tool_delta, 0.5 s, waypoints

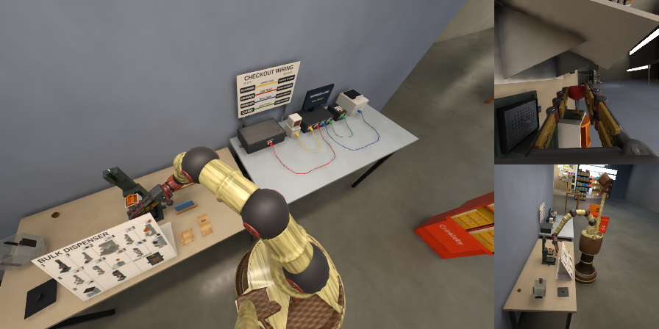R -534 796 266, -74 26 -62, -24 -96 -11, 34. Base. Camera 1717, 0 82 58, 100 -1 0

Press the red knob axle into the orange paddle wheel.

R487500497500500500467
